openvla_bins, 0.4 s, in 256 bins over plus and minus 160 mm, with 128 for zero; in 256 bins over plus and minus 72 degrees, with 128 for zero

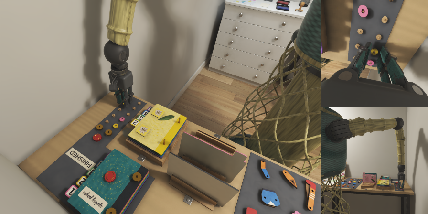R -159 -33 767, -3 69 72, -85 -39 34, 27. Base. Camera 1375, 3 -69 -72

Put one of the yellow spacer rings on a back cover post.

128 133 133 128 128 128 62 128 128 128
